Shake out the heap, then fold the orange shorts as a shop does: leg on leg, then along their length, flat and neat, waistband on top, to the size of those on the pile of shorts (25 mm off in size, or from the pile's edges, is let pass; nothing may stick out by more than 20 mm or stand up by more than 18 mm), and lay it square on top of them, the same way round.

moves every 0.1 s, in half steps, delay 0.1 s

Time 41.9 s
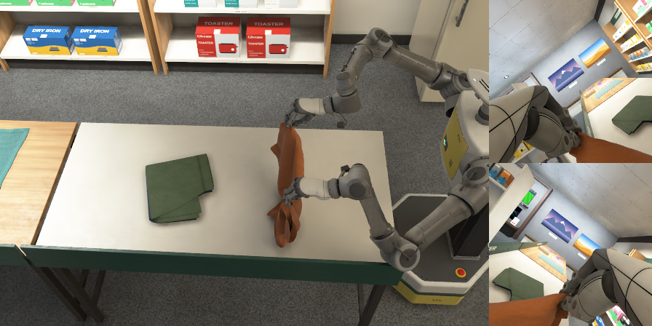C551 R525835566444583504417444505000t517541634i527555636m506554636r489551631e613808643 L520832482444583503582556495000t517458634i526445636m506446636r489448632e614875453

Rt506544475 Lt506455474
Rt506544475 Lt506455474
Rt506544475 Lt506455474
Rt506544475 Lt506455474
Rt506544475 Lt506455474
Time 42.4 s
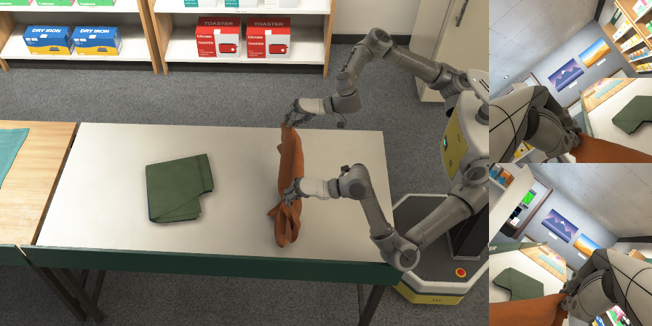C551 R525835566444583504417444505000t517541634i527555636m506554636r489551631e613808643 L520832482444583503582556495000t517458634i526445636m506446636r489448632e614875453

Rt506544475 Lt506455474
Rt506544475 Lt506455474
Rt506544475 Lt506455474
Rt506544475 Lt506455474
Rt506544475 Lt506455474
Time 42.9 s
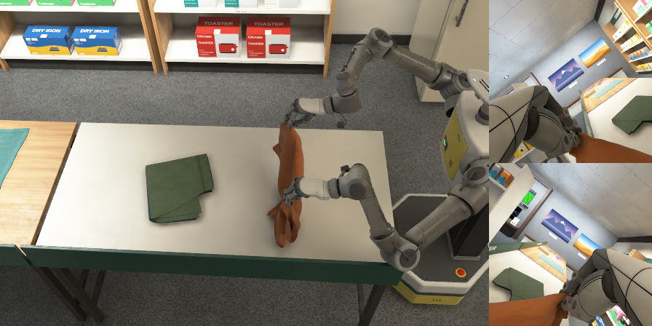C551 R525835566444583504417444505000t517541634i527555636m506554636r489551631e613808643 L520832482444583503582556495000t517458634i526445636m506446636r489448632e614875453

Rt506544475 Lt506455474
Rt506544475 Lt506455474
Rt506544475 Lt506455474
Rt506544475 Lt506455474
Rt506544475 Lt506455474
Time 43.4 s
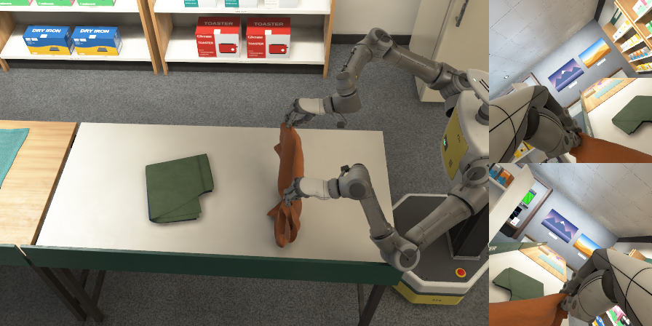C551 R525835566444583504417444505000t517541634i527555636m506554636r489551631e613808643 L520832482444583503582556495000t517458634i526445636m506446636r489448632e614875453

Rt506544475 Lt506455474
Rt506544475 Lt506455474
Rt506544475 Lt506455474
Rt506544475 Lt506455474
Rt506544475 Lt506455474
Rt506544475 Lt506455474
Rt506544475 Lt506455474
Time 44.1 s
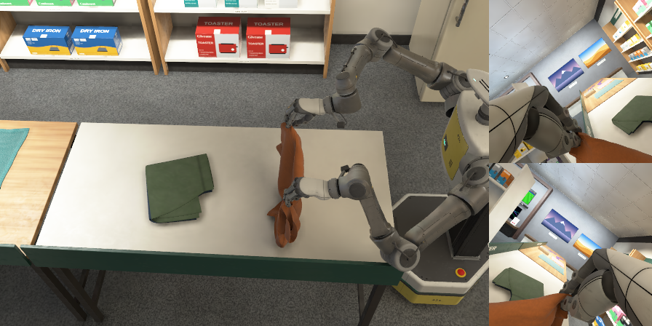C551 R525835566444583504417444505000t517541634i527555636m506554636r489551631e613808643 L520832482444583503582556495000t517458634i526445636m506446636r489448632e614875453

Rt506544475 Lt506455474
Rt506544475 Lt506455474
Rt506544475 Lt506455474
Rt506544475 Lt506455474
R503494499t506544475 L503496499t506455474
R503482499t506544475e498488499 L503484499t506455474e499486502
R503464499t506544475e498470499 L503464499t506455474e499468502
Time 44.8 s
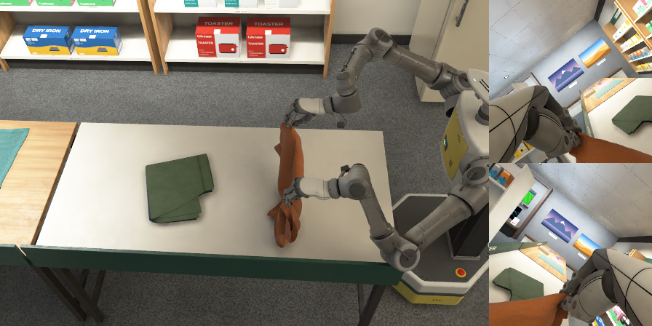C551 R525835566444583504417444505000t517541634i527555636m506554636r489551631e613808643 L520832482444583503582556495000t517458634i526445636m506446636r489448632e614875453

R503448502t506544475e498458499 L503446502t506455474e498452503
R506442506t506544475e499456497 L505440503t506455474e495448504
R504448505t506544475e498460496 L504446505t506455474e495454504
R503456502t506544475e496464495 L502456504t506455474e498460503
R502462501t506544475e495466497 L502462501t506455474e501464503
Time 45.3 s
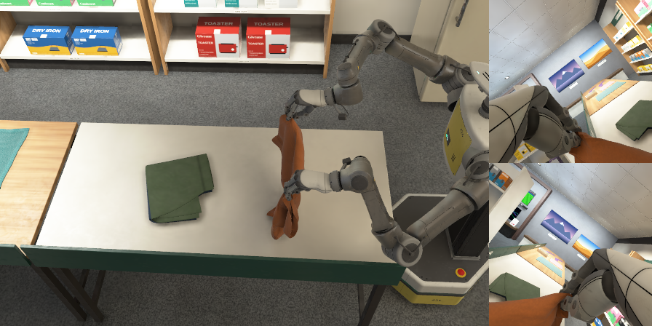C551 R525822566444583504417444505000t517541634i527555636m506554636r489551631e613795643 L521819482444583503582556495000t517458634i526445636m506446636r489448632e614862453

R502468501t506544475e494468499 L502470501t506455474e502470501
Rt506544475 L503482502t506455474
Rt506544475 Lt506455474
Rt506544475 L503498502t506455474
Rt506544475 Lt506455474
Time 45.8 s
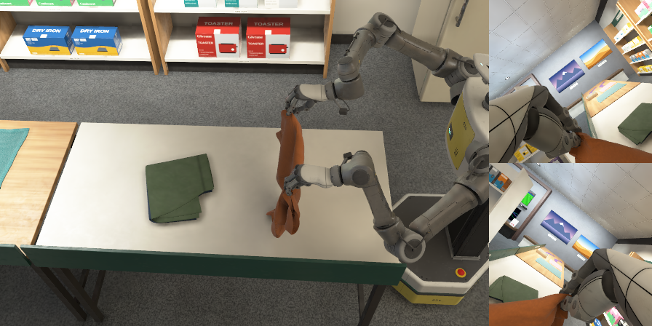C551 R525818566444583504417444505000t517541634i527555636m506554636r489551631e613791643 L520815482444583503582556495000t517458634i526445636m506446636r489448632e615858453

Rt506544475 Lt506455474
Rt506544475 Lt506455474
R505496503t506544475 Lt506455474
Rt506544475 Lt506455474
Rt506544475 Lt506455474
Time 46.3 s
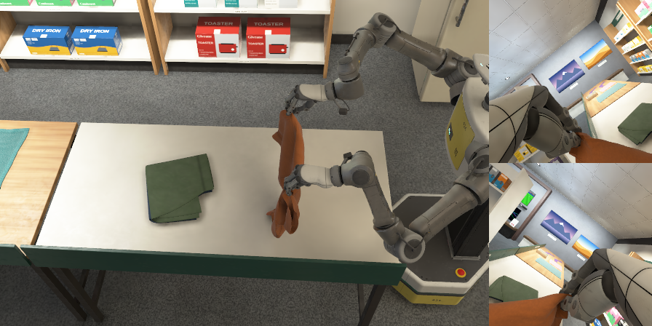C551 R525817566444583504417444505000t517541634i527555636m506554636r489551631e613791643 L520815482444583503582556495000t517458634i526445636m506446636r489448632e615858453

Rt506544475 Lt506455474e509484482
Rt506544475 L502496504t506455474e528460449
Rt506544475 Lt506455474e543440430
Rt506544475 Lt506455474e546432432
Rt506544475 Lt506455474e545426441
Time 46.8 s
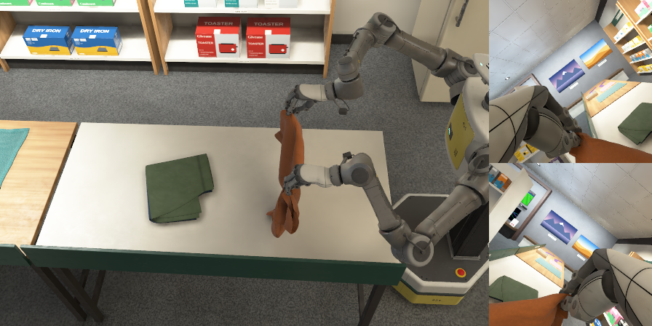C551 R525817566444583504417444505000t517541634i527555636m506554636r489551631e613791643 L520815482444583503582556495000t517458634i526445636m506446636r489448632e622847440

Rt506544475 Lt506455474e545422450
Rt506544475 Lt506455474e542422458
Rt506544475 Lt506455474e541420467
Rt506544475 Lt506455474e535426477
Rt506544475 Lt506455474e530432485
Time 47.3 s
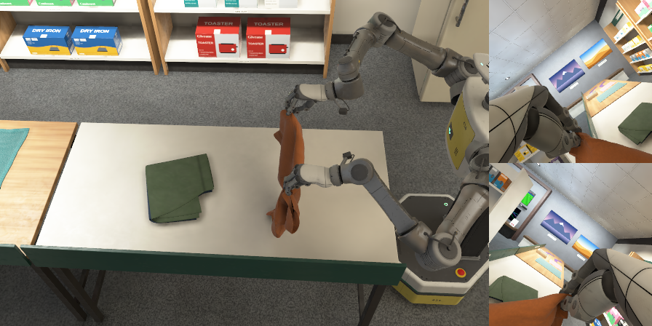C551 R525817566444583504417444505000t517541634i527555636m506554636r489551631e613790643 L520815482444583503582556495000t517458634i526445636m506446636r489448632e632830431

Rt506544475 Lt506455474e526430492
Rt506544475 Lt506455474e526432495
Rt506544475 Lt506455474e522440499
Rt506544475 Lt506455474e517446503
Rt506544475 Lt506455474e515450507
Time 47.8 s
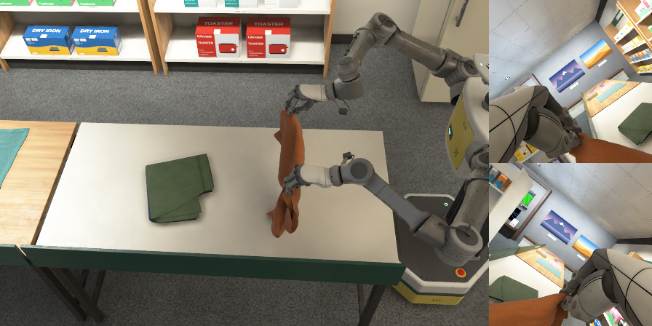C551 R525817566444583504417444505000t517541634i527555636m506554636r489551631e613791643 L520815482444583503582556495000t517458634i526445636m506446636r489448632e640813428

Rt506544475 Lt506455474e512458507
Rt506544475 Lt506456474
Rt506544475 Lt506456474
Rt506544475 Lt506456474
Rt506544475 Lt506456474
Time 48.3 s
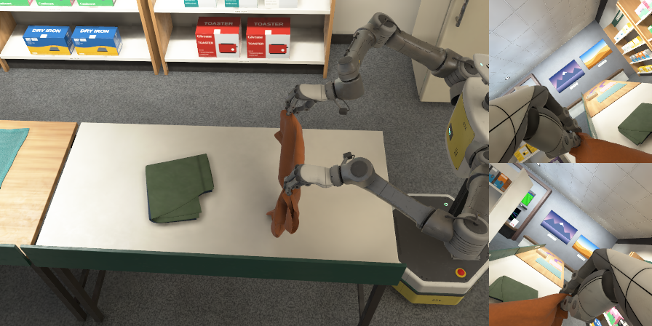C551 R525817566444583504417444505000t517541634i527555636m506554636r489551631e613791643 L520815482444583503582556495000t517458634i526445636m506446636r489448632e643804429

Rt506544475 Lt506456474
Rt506544475 Lt506456474
Rt506544475 Lt506456474
Rt506544475 Lt506456474
Rt506544475 Lt506456474
Rt506544475 Lt506456474
Rt506544475 Lt506456474
R503498502t506544475 L505498503t506456474
R506510506t506544475 L507510504t506456474
R508526507499500497500t506544475 L509526505499500497500t506456474
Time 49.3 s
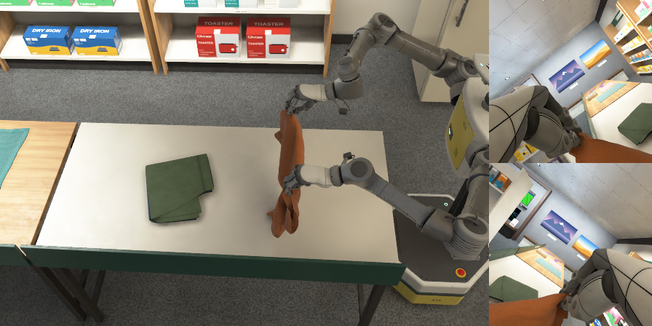C551 R525818566444583504417444505000t517541634i527555636m506554636r489551631e613791643 L520815482444583503582556495000t517458634i526445636m506446636r489448632e643804429

R511538509t506544475 L509538508t506456474
R513544510499500497500t506544475 L511544509499500497500t506456474
R516548512499500497500t506544475 L515548509500500496500t506456474
R519550511498500496500t506544475 L520552510500500496500t506456474e500512496
R522554511499500495500t506544475 L523554509500500496500t506456474e504512493
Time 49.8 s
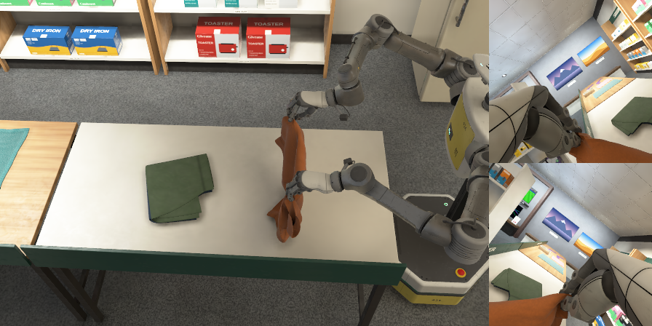C551 R528829568446584503416446505000t517541634i527555636m506554636r489551631e612794646 L523827483446584503584554495000t517458634i526445636m506446636r489448632e643808428

R524556510t506544475 L524558510500500496500t506456474
R528558508500500496500t506544475 L525558508499500495500t506456474
R531558507499500495500t506544475 L527558505499500495500t506456474
R534554506499500495500t506544475 L532556505500500496500t506456474
R535554505t506544475 L536556503500500496500t506456474
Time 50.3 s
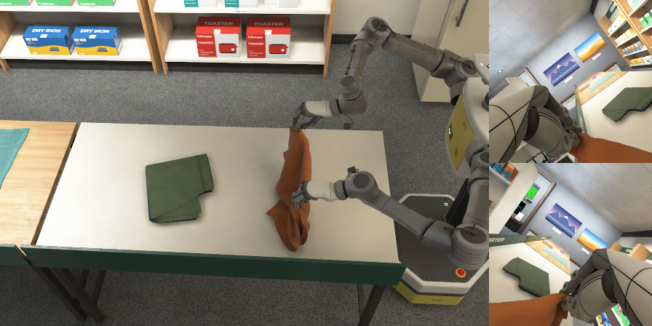C551 R535846570450586503414450506000t517541634i527555636m506554636r489551631e610801650 L530844485450586503586550495000t517457634i526445636m506446636r489448632e646813425

R540552503t506544475 L540554503t506456474
R543552503499500497500t506544475 L542552504t506456474
R546548502500500496500t506544475 L545548504t506456474
R547544503t506544475 L548546501499500497500t506456474
R548542501t506544475 L548544501t506456474e521502489
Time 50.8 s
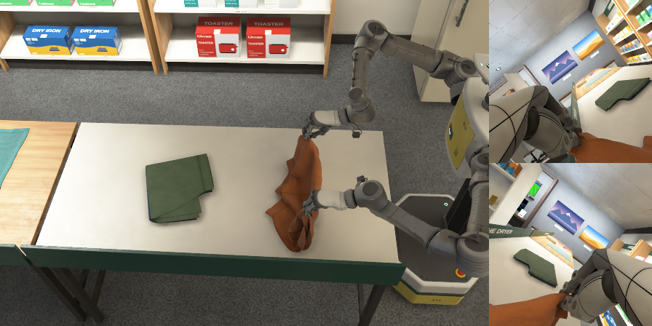C551 R545859570451587503413451505000t517541634i527555636m506554636r489551631e610805651 L539857485451587503587549495000t517457634i526445636m506446636r489448632e650817422

R548538501499500497500t506544475 L548540501499500497500t506456474e520502491
R548534499t506544475 L547534500t506456474
R545530499t506544475 L545532499500500496500t506456474
R540526499501500498500t506544475 L540526499t506456474
R535520500t506544475 L533522499t506456474
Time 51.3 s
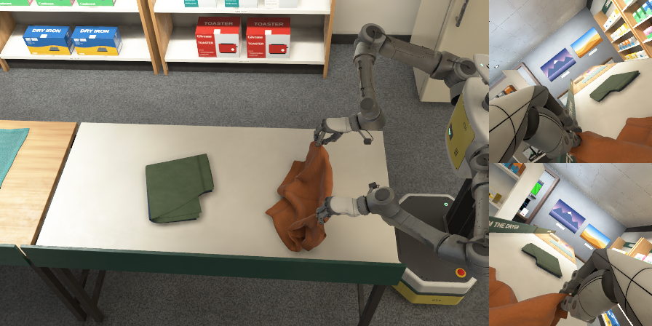C551 R556868570452588502412452505000t517541634i527555636m506554636r489551631e608809651 L551867485453588503588547495000t517457634i526445636m506446636r489448632e657818419

R522512502t506544475 L522514502t506456474
Rt506544475 Lt506456474
Rt506544475 Lt506456474
Rt506544475 Lt506456474
Rt506544475 Lt506456474
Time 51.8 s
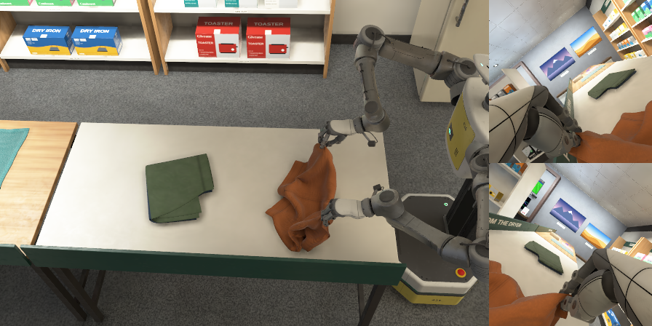C551 R560871570453588503412453505000t517541634i527555636m506554636r489551631e608810650 L555870485453588503588547495000t517457634i526445636m506447636r489448632e659818418

Rt506544475 Lt506456474
Rt506544475 Lt506456474
R502498501t506544475 L500498500t506456474
Rt506544475 Lt506456474
Rt506544475 Lt506456474
Rt506544475 Lt506456474
Rt506544475 Lt506456474
Rt506544475 Lt506456474
Rt506544475 Lt506456474
Rt506544475 Lt506456474
Rt506544475 Lt506456474
Rt506544475 Lt506456474
Rt506544475 Lt506456474
Rt506544475 Lt506456474
Rt506544475 Lt506456474
Rt506544475 Lt506456474
R508504502t506544475 L510504503t506456474
R518514501499500497500t506544475 L520514503t506456474
